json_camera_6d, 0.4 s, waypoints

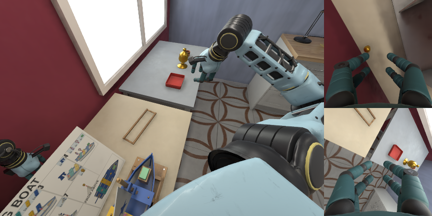R 158 -145 550, -15 24 96, -22 -95 20, 23, tips 19 -20 131, 19 19 131, -19 19 131, -19 -19 131. L -513 273 554, -1 65 76, 75 51 -43, 37, tips 19 27 131, 19 -27 131, -19 -26 131, -19 26 131. Base. Camera 694, 0 -65 -76
{"right": {"position": [0.158, -0.145, 0.550], "rotation": [-0.963, 0.185, -0.198, -0.224, -0.954, 0.200], "gripper": 0.023, "thumb": [0.019, -0.020, 0.131], "index": [0.019, 0.019, 0.131], "middle": [-0.019, 0.019, 0.131], "ring": [-0.019, -0.019, 0.131]}, "left": {"position": [-0.513, 0.273, 0.554], "rotation": [0.665, -0.565, 0.488, 0.746, 0.509, -0.429], "gripper": 0.037, "thumb": [0.019, 0.027, 0.131], "index": [0.019, -0.027, 0.131], "middle": [-0.019, -0.026, 0.131], "ring": [-0.019, 0.026, 0.131]}, "base": [0.000, 0.000, 0.000]}

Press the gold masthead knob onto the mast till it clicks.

{"right": {"position": [0.158, -0.145, 0.551], "rotation": [-0.963, 0.185, -0.198, -0.224, -0.954, 0.201], "gripper": 0.023, "thumb": [0.019, -0.020, 0.130], "index": [0.019, 0.019, 0.131], "middle": [-0.019, 0.020, 0.131], "ring": [-0.019, -0.019, 0.130]}, "left": {"position": [-0.518, 0.267, 0.555], "rotation": [0.405, -0.722, 0.562, 0.914, 0.322, -0.245], "gripper": 0.037, "thumb": [0.019, 0.027, 0.131], "index": [0.019, -0.027, 0.131], "middle": [-0.019, -0.026, 0.131], "ring": [-0.019, 0.027, 0.131]}, "base": [0.000, 0.000, 0.000]}
